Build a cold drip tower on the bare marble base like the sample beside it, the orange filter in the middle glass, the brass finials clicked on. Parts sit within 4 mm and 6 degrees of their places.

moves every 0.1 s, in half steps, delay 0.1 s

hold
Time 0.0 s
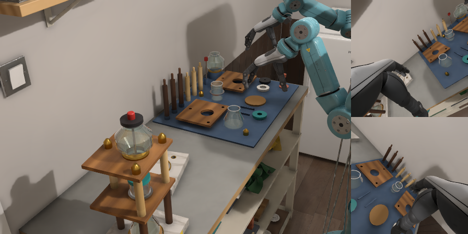C530 R572654654500600500408500539096t515488623i521606624m504606625e660634656 L558646553500600500592500461096t515512623i521394624m504394625e609654509

hold
hold
Re497506502 Le496506505
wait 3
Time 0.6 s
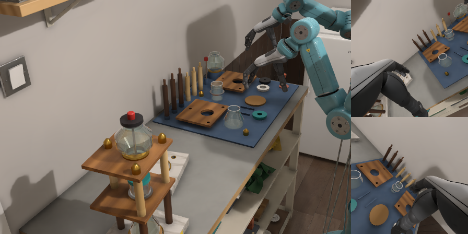C530 R572654654500600500408500539096t515488623i521606624m504606625e660635656 L558646553500600500592500461096t515512623i521394624m504394625e608654510

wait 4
Ri501500500m501500500
Ri502500500m502500500
hold
hold
hold
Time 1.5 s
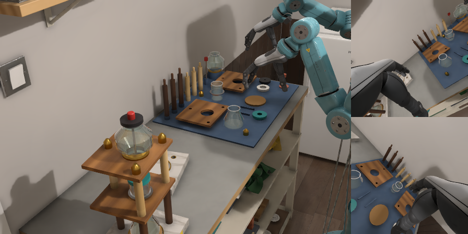C530 R572654654500600500408500539096t515488623i523606624m506606625e660635656 L558646553500600500592500461096t515512623i521394624m504394625e608654510

Ri501500500
hold
R503500501
R514500508 L501498497e508500509
R523500514500498500500 Le509500511
R519500512 L501498497
hold
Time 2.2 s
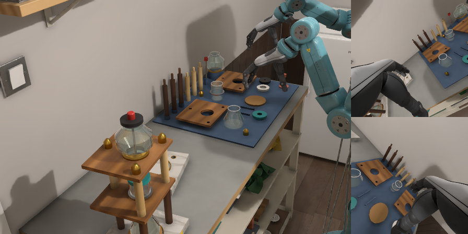C530 R574654656500600500408500538096t515488623i524605624m506606625e663634657 L558646553500600500592500461096t515512623i521394624m504394625e609654511

hold
hold
hold
L498500501
L492498498501502502500e488500488
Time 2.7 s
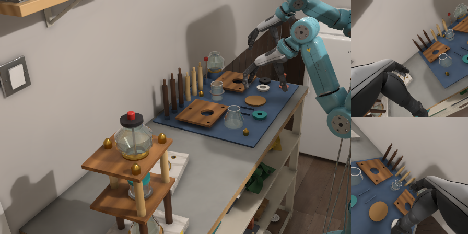C530 R575654656500600500407500538096t515488623i524605624m506606625e664634657 L558645552500600500592500461096t515512623i521394624m504394625e609654511

L485496495500502504500e477500474
L479494489502504508500e466500460
L475492485502504508500e457496449
L470490481502506508500e446490437
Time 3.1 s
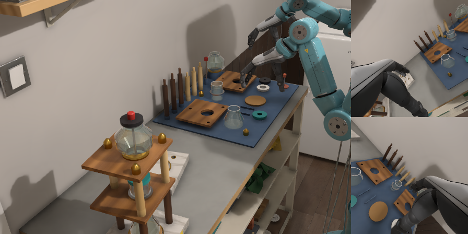C530 R575654656500600500407500538096t515488623i524605624m506606625e664634657 L554645551496600501591504459096t515512623i521394624m504394625e602654503

L467486476502506508500e439482427
L465484470502506508500e436476417
L467480464501506506500e436464410
L471478459499506503500e439454406
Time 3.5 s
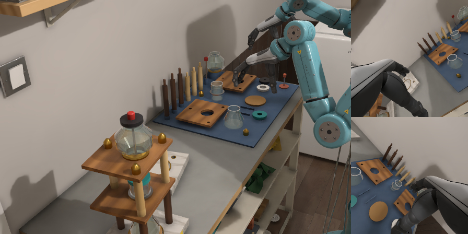C530 R575654656500600500407500538096t515488623i524605624m506606625e664634657 L547641545490599503589510455096t515512623i521394624m504394625e589649486

L475476454e443444406
L479476450498500497500e450438406
L484476447499498494500e460432410
L489474446500496493500e472430414
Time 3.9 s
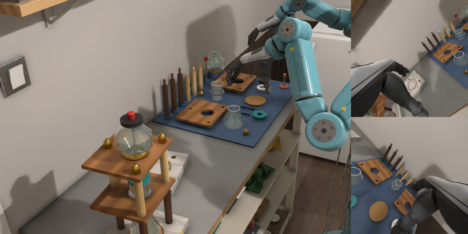C530 R575654656500600500407500538096t515488623i524605624m506606625e664634657 L542637537490599502588510453096t515512623i521394624m504394625e580639471

L492474449499494491500e480430424
L497476453498494492500e487434436
L500480458498492492500e493444446
L503482466500492493500e499452456
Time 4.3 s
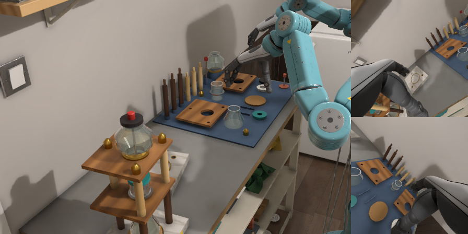C530 R575654656500600500407500538096t515488623i524605624m506606625e664634657 L540632526496600501590504457096t515512623i521394624m504394625e575624455

L501486474500494496500e501464467
L501492483500496496500e500476481
hold
L499498498
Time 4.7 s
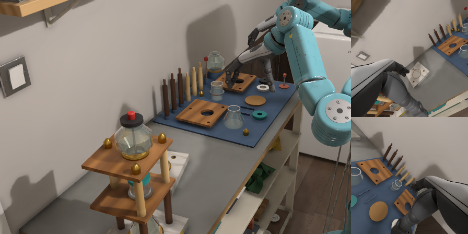C530 R575654656500600500407500538096t515488623i524605624m506606625e664634657 L541629520500600500592500461096t515512623i521394624m504394625e575616447

hold
hold
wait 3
Re495508503 Le495506503
R500498500e494512506 L500498500e490510506
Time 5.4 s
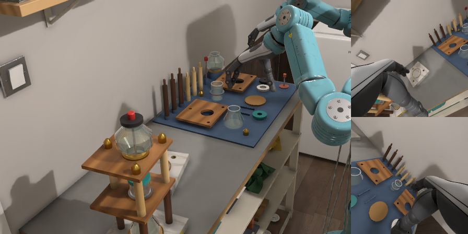C530 R575654656500600500407500538096t515488623i524605624m506606625e664635658 L541628519500600500592500461096t515512623i521394624m504394625e575617447

Re491514508 L500498500e486514508
Re491516508 Le485514509
Re488520507 Le483518510
Re486522508 Le481518511
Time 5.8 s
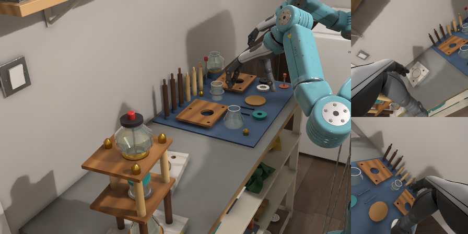C530 R575654656500600500407500538096t515488623i524605624m506606625e662637659 L541629519500600500592500461096t515512623i521394624m504394625e573619448

Re483524510 L500498500e478520513
Re481526511 Le475522517
Re479526512 Le474524518
Re477526512 Le472522519
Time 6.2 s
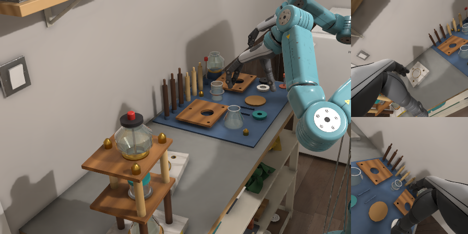C530 R575654656500600500407500538096t515488623i524605624m506606625e659642661 L541628519500600500592500461096t515512623i521394624m504394625e568623451

R500498500e477528512 Le473518517
Re477526512 Le474506507
Re475526513 Le477496497
Re474526511 Le480492494
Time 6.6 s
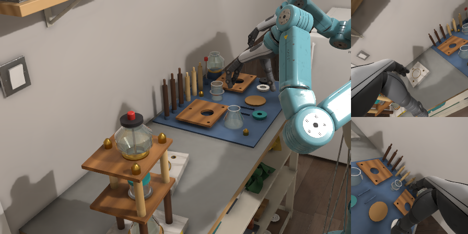C530 R575654656500600500407500538096t515488623i524605624m506606625e653649664 L541628519500600500592500461096t515512623i521394624m504394625e561626454

Re474526511 Le482492494
Re471524510 Le485494495
R500500500e471524510 Le486496497
Re471522510 Le487498498
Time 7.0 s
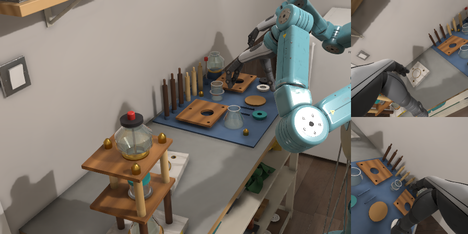C530 R575654656500600500407500538096t515488623i524605624m506606625e647655666 L541628519500600500592500461096t515512623i521394624m504394625e558625453

Re471522510 Le488498500
R500500500e471520510 Le488500500
Re477514516 Le488504503
Re488504519 L500502500e492502502
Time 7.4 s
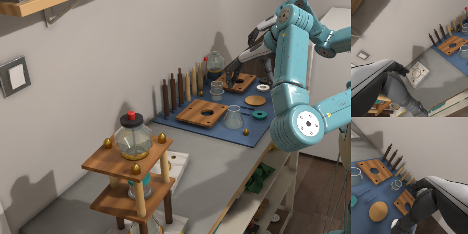C530 R575654656500600500408500538096t515488623i524605624m506606625e642658668 L541628519500600500592500461096t515512623i521394624m504394625e556625453

R500502500e494498518 Le496502500
Re499496514 Le497500499
Re499498510 Le497502499
hold
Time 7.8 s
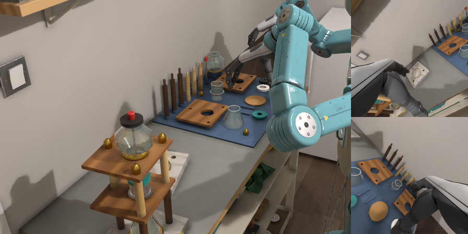C530 R575654656500600500407500538096t515488623i524605624m506606625e640658672 L541628519500600500592500461096t515512623i521394624m504394625e554625453

hold
hold
hold
hold
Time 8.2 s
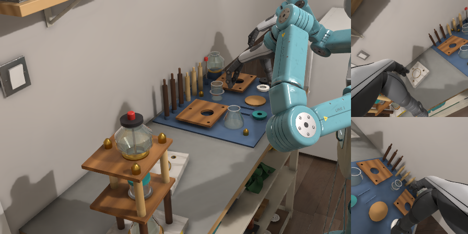C530 R575654656500600500407500538096t515488623i524605624m506606625e640658672 L541628519500600500592500461096t515512623i521394624m504394625e554625453

Re509490511
Re523470523
Re533458527
Re536454525
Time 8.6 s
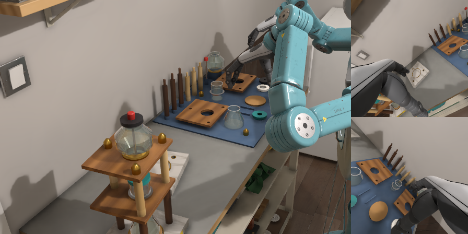C530 R575654656500600500408500538096t515488623i524605624m506606625e643655674 L541629519500600500592500461096t515512623i521394624m504394625e554626454

Re533456520
hold
hold
hold
